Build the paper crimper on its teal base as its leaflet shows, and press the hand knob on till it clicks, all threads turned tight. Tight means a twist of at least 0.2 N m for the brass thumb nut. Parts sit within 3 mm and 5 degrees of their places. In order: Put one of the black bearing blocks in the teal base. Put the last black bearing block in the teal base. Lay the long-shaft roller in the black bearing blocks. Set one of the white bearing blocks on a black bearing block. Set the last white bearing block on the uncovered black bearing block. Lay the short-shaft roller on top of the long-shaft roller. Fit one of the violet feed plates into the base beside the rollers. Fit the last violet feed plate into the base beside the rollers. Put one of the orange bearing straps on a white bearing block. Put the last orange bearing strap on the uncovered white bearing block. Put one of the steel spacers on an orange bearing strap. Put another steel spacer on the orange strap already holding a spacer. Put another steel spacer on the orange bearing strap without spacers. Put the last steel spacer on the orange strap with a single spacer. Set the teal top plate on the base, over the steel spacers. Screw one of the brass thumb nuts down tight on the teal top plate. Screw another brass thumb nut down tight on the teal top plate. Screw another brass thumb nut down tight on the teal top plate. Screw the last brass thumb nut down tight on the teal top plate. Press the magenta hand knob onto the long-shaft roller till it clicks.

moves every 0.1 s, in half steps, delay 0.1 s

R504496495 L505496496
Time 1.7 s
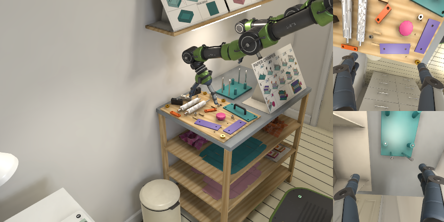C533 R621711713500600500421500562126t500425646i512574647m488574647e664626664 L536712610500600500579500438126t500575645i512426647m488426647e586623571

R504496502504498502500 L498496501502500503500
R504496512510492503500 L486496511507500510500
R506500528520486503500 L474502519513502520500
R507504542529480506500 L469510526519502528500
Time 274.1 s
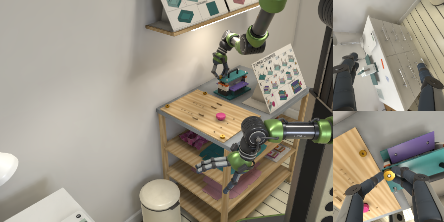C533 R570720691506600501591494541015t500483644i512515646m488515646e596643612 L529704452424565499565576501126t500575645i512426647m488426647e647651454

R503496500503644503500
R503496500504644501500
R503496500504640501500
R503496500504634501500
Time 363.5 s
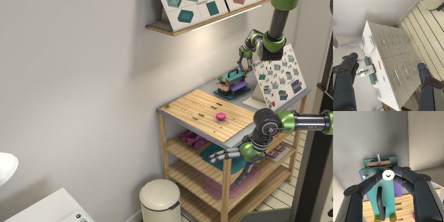C533 R612720706505600496569494428021t500479645i512518646m488517646e617650610 L542704463424564499564576501126t500575645i512426647m488426647e659651465

R498494499500360503500t500501500
R500496497500360503500t500501500
R500496497499360502500
R501496496499360502500
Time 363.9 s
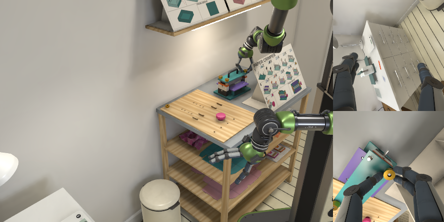C533 R612720706505600501600495501021t500480644i512519646m488518646e619644622 L542704463424564499564576501126t500575645i512426647m488426647e659651465

R501496496497360500500i500498499
R501496496497364500500i500499499
R501494496498370499500
R501494496498376499500
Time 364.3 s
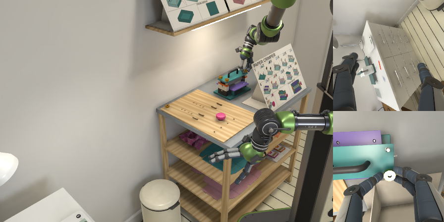C533 R612720706503600505569495572021t500480644i512519646m488518646e618635635 L542704463424564499564576501126t500575645i512426647m488426647e659651465

R502496494498382499500
R503496497498384499500
R503496497500384497500
R503496497500384497500i500499500
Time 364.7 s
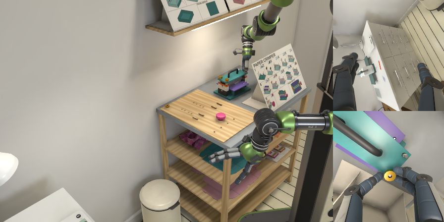C533 R612720706499600505506495600022t500480644i512519645m488519646e614630641 L542704463424564499564576501126t500575645i512426647m488426647e659651465

R504498498501380496500m500499499
R503498500501376496500
R503498500501370496500
R503498500501364496500
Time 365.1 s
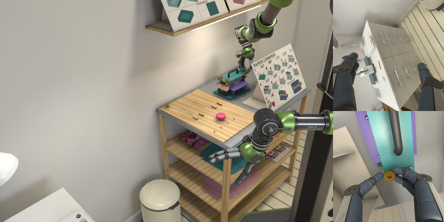C533 R612720706496600504442494581021t500480644i512518645m488519646e610633637 L542704463424564499564576501126t500575645i512426647m488426647e659651465

R503498500501360496500
R503498500503360497500
R504496501501360498500
R502496501501360498500
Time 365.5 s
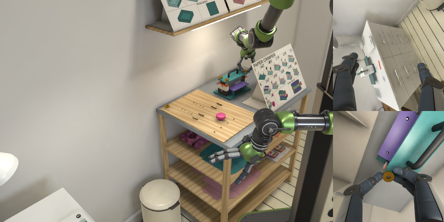C533 R612720706495600501403495525021t500480644i512518645m488518645e608642626 L542704463424565499565576501126t500575645i512426647m488426647e659651465

R500496503503358497500
R500498500503358497500
R500498500504360498500
R500498500503366500500t500502499
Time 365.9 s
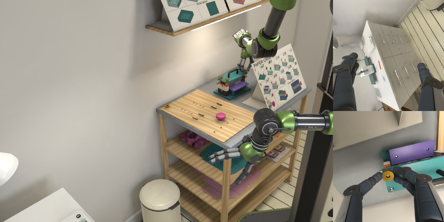C533 R612720707496600496421495438022t500479645i512518645m488518645e610649613 L542704463424564499564576501126t500575645i512426647m488426647e659651465

R500498500503380500500
R500498500503418500500t500503499
R500498500504456501500
R501498498
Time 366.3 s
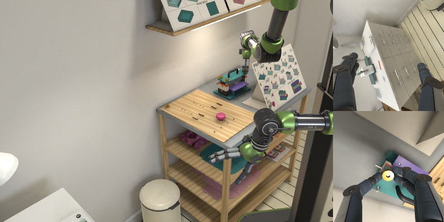C533 R612719707499600495479495402022t500479644i512518645m488518645e613652607 L542704463424564499564576501126t500575645i512426647m488426647e659651465

Rt500503500
hold
Rt500499501i500502501m500502501
R501498496500510500500t500497501i500498501m500498501
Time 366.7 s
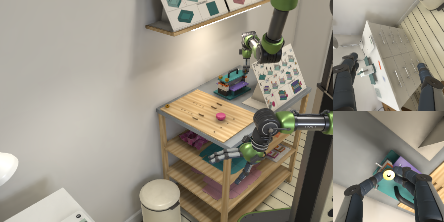C533 R612719707499600497486497401020t500481644i512518645m488518645e614652606 L542704463424564499564576501126t500575645i512426647m488426647e659651465

R501498496498524499500
R501498496498556499500t500503499i500499500m500499500
R503498497500590500500t500510497i500496498m500496498
R503498497500618500500t500516494i500492496m500492496
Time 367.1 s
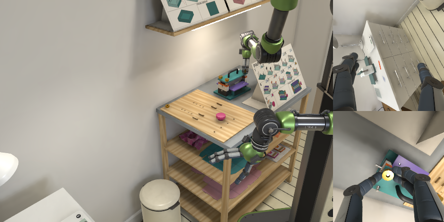C533 R612719707499600496467496406021t500479645i512517646m488517646e613652606 L542704463424564499564576501126t500575645i512426647m488426647e659651465

R503498497500630500500t500516494i500491497m500491497
R504498495501636498500t500515494
R504496493500638497500i500493498
R504496493500638497500t500514495
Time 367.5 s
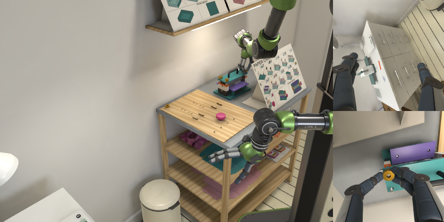C533 R612720707495600498418495444015t500482644i512514645m488514645e610649613 L542704463424564499564576501126t500575645i512426647m488426647e659651465

R502496491498638499500i500492497m500493497
R501496493498638499500
R499496492497638500500
R499496492497634500500
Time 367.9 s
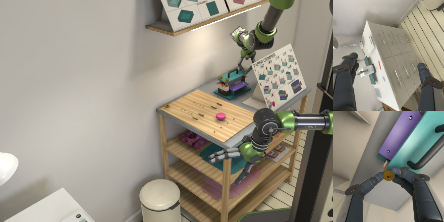C533 R612720707495600503402495520014t500483644i512514645m488514645e608642626 L542704463424564499564576501126t500575645i512426647m488426647e659651465

R499494492497628500500
R499494492497618500500
R497494492497608500500
R498496493499602502500
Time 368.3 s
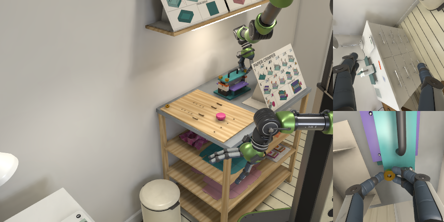C533 R612720707498600505442495581014t500484644i512515645m488515645e610633637 L542704463424564499564576501126t500575645i512426647m488426647e659651465

R497496495499596502500t500511496i500490497m500490497
R497496495499594502500
R497496495499594502500
R497496495500596503500
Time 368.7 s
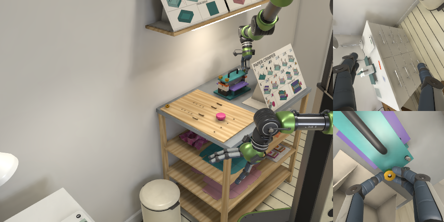C533 R612720706501600505495495600014t500484644i512516645m488516645e613629641 L542704463424564499564576501126t500575645i512426647m488426647e659651465

R497496497500600503500
R497496497500608503500
R497498497500620503500t500510496i500488495
R497498497502628501500
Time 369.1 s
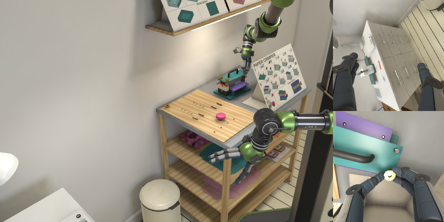C533 R612720706503600504557495582014t500484644i512516646m488515645e617632638 L542704463424564499564576501126t500575645i512426647m488426647e659651465

R498498499502634501500
R498498499503636503500
R498498499503638503500
R500498497503638503500
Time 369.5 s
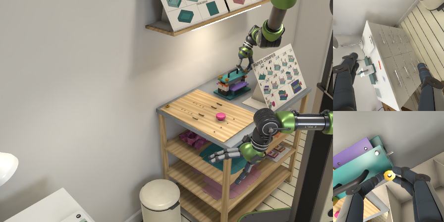C533 R612720707506600501598494520014t500484644i512515645m488515645e619640628 L542704463424564499564576501126t500575645i512426647m488426647e659651465

R500498497503638503500
R500498497503638503500
R501498498504638501500
R503498497503638500500i500490497m500493497
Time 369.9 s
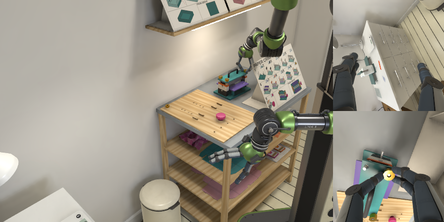C533 R612720707504600496583495444014t500483644i512515645m488514645e618648615 L542704463424564499564576501126t500575645i512426647m488426647e659651465

R503496497503634500500
R501496498506610500500
R501496498506568500500
hold
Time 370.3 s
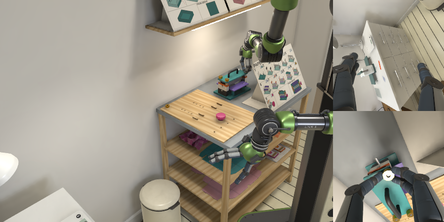C533 R612720707501600495526495403014t500482644i512514645m488513645e615651607 L542704463424564499564576501126t500575645i512426647m488426647e659651465

hold
hold
hold
R500496497501486498500t500510496i500494497m500496498
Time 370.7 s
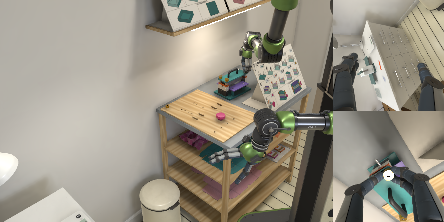C533 R612720707500600496518496402014t500482644i512514645m488513645e615652606 L542704463424564499564576501126t500575645i512426647m488426647e659651465

R500496497501466498500t500503499i500498499m500498499
R500496497501430498500t500499500i500501500m500501500
R500496497500398500500t500498500i500502500m500502500
R500496497500376500500t500498500i500502500m500503500
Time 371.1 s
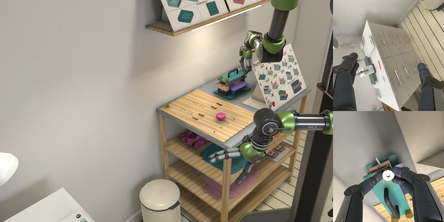C533 R612720707502600496540495409017t500480645i512515645m488513645e615652607 L542704463424564499564576501126t500575645i512426647m488426647e659651465

R498498499502364501500
R498498499503362503500
R500496500503360503500
R500494500500360503500t500502500
